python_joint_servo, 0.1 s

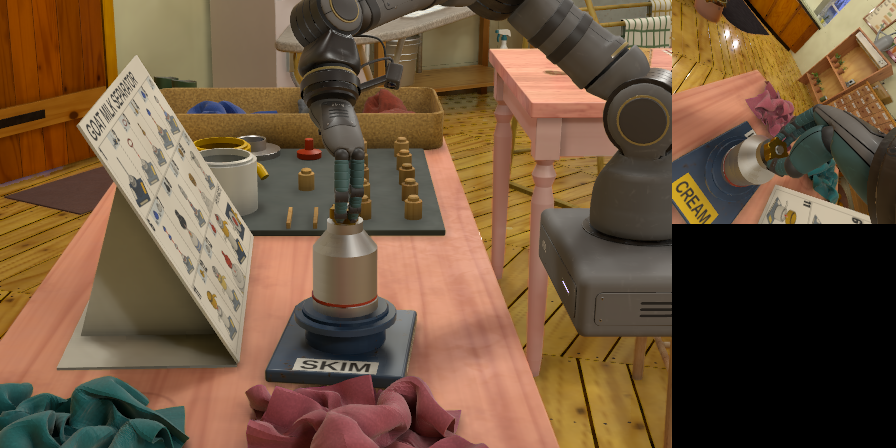R joints 22 47 71 83 -14 58 -57, 454 280 989, 0 0 -100, -10 100 0, 24, tips 9 18 104, 18 54 105, 3 57 105. Torso joints 510. Base. Camera 462 1432 1343, 0 -95 -31, -100 0 0
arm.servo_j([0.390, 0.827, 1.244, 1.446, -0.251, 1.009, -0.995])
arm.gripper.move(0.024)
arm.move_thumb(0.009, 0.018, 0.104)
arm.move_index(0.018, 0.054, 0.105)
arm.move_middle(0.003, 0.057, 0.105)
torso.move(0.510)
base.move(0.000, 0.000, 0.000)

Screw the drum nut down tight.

arm.servo_j([0.449, 0.542, 1.153, 1.701, -0.184, 0.652, -0.542])
arm.gripper.move(0.006)
arm.move_thumb(0.015, 0.037, 0.099)
arm.move_index(0.018, 0.041, 0.101)
arm.move_middle(0.003, 0.050, 0.103)
